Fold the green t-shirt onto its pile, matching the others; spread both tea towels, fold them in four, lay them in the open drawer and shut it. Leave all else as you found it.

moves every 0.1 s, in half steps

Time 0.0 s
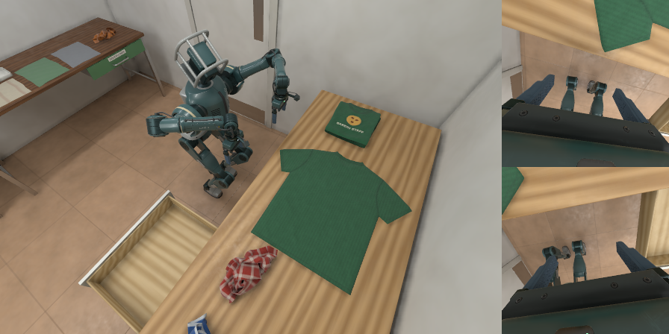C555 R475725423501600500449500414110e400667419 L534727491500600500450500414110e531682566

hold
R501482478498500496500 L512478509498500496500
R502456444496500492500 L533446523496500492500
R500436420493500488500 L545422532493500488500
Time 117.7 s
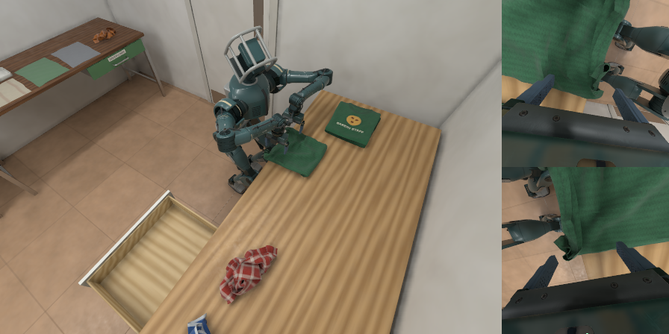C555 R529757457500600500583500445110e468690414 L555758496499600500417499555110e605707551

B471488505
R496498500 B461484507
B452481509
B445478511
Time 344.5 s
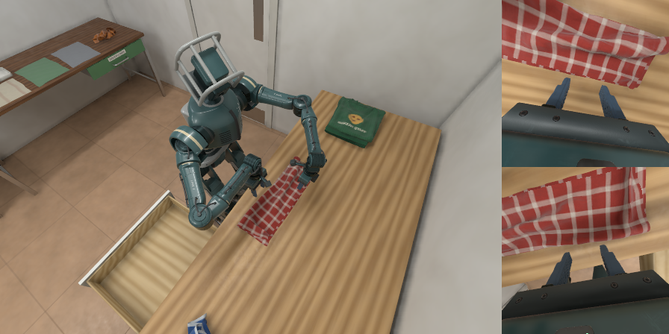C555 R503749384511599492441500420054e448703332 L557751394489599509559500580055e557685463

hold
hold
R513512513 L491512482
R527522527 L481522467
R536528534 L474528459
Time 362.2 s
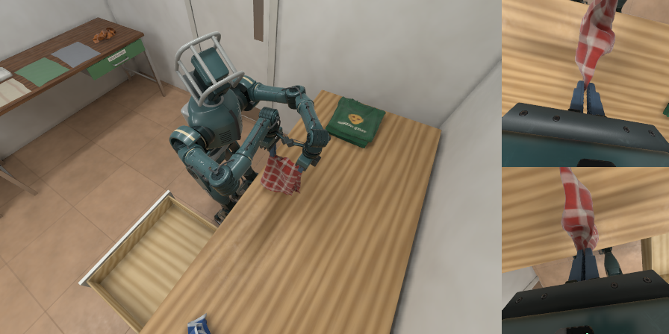C555 R520706406511599492441500419003e474665349 L548707385489599508559500581008e547665455

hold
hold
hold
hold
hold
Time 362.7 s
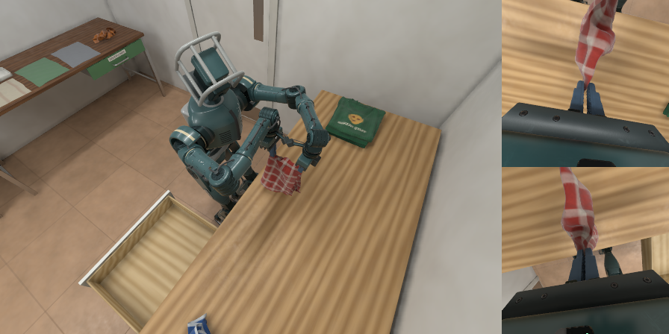C555 R520706406511599492441500419003e474665349 L548707385489599508559500581008e547665455

R502500494498490500500 L506500506498490500500
R501500488496480500500 L512500509498480500500
R501500486496476502500 L517500511498474502500
R501500486498476502500 L515500511498476502500
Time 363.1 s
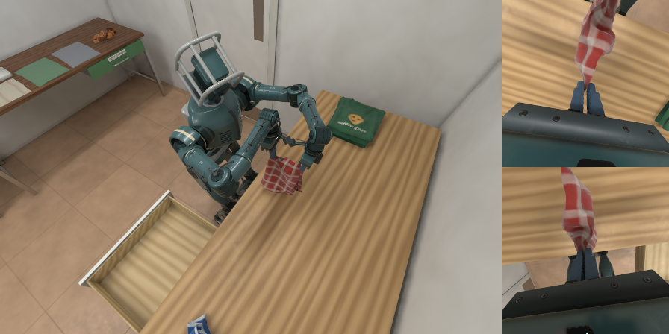C555 R521706404512599491452498412003e473666348 L551707387487599505547501588008e549665457

R501500484498476502500 L517500511498474502500
R503500484498476500500 L515500511498474502500
R503500486496476500500 L513498511496476502500
R503500486496474500500 L513498513496476500500
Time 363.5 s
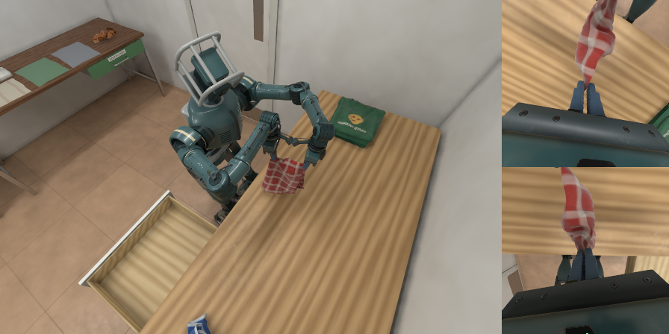C555 R521706400513599492469496405003e471668346 L554707390486599501531504595008e552666462

R503500484496474500500 L513500513498474500500
R505500482498476500500 L513500513498474500500
R505500484498476502500 L511500512498476502500
R505500486498476502500 L513498513498476502500e511494526
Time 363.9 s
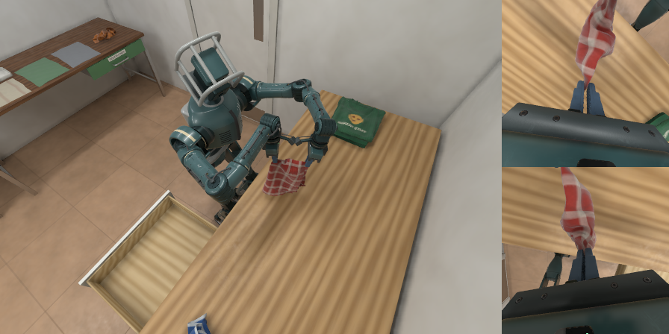C555 R522706397513599492486494401003e470669344 L556707392485599496513505599007e555666467

R507500484496474500500 L511500514498476500500e509490526
R507500484496476500500 L509500514498476500500
R509500484498476500500 L507500514498476500500
R509500484498476500500 L509500512496474500500
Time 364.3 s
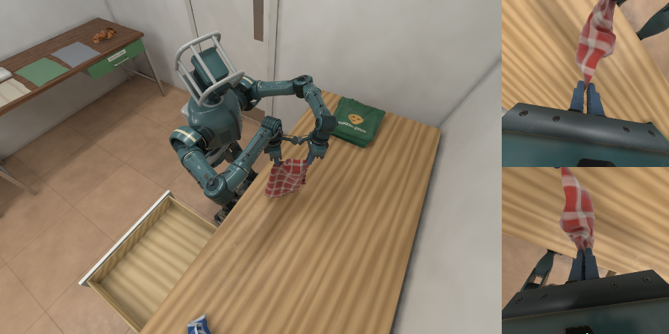C555 R524706394515599493504493400003e469671343 L558707395487599492496507600007e557665473

R509500484498474500500 L509500512496474500500
R509498484496474500500 L507500514498476500500
R509500484496476498500 L505498514498476500500
R511500483498476498500 L505500514498476500500
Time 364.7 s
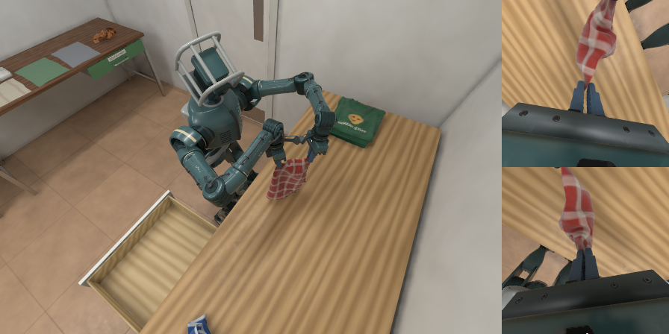C555 R526706390516598494522490403003e468672342 L559707398489599488478509597007e559665478

R511500483498476500500 L505500512498476500500
R513500483498474500500 L505500512498474500500
R513500485496474498500 L505500512498474500500
R513500485496476498500 L503500512498476498500e503492524
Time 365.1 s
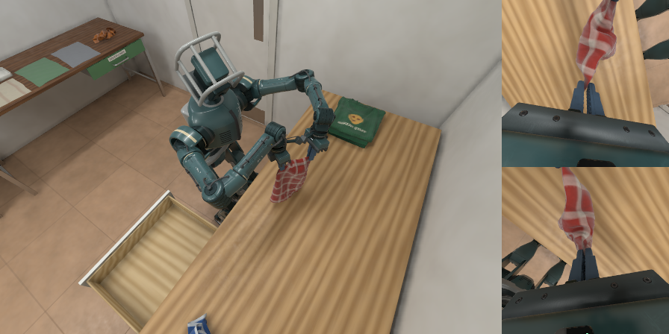C555 R529706387518598495539488409003e467674341 L560707400491598484460511591007e560664483

R513500485498476498500 L503500512498476498500e501488524
R515500485498476498500 L501498512498476498500
R517498485498476498500 L501500512498476500500
R517498487498474498500 L500500510498476500500
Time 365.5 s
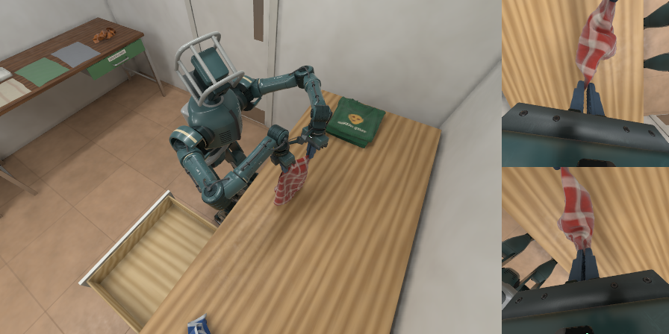C555 R532706384520598497554486417003e466675340 L560707403496598482445513583007e561662487

R515500487498474498500e496498498 L500500510498474500500
R515500485498476498500 L498500510498474498500
R517500485498476498500 L498500510498476498500
R519500487498476498500 L498500510498476498500
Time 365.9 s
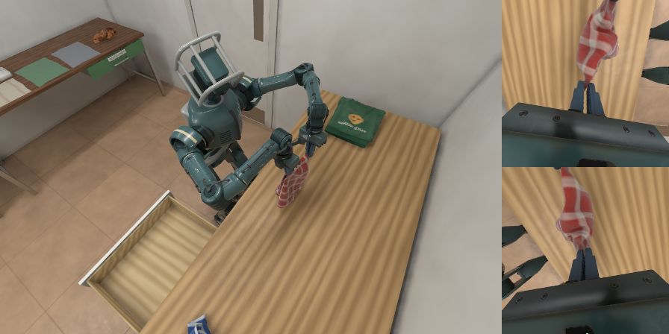C555 R536706381521598499568485429003e466675340 L560707405500598480432515571007e561661491

R520500489498476498500 L498500508498476498500
R520500489498476498500 L496500508498476498500
R520500489498474498500 L498498508498476498500
R518500491498476498500 L498498508498476498500e496488510
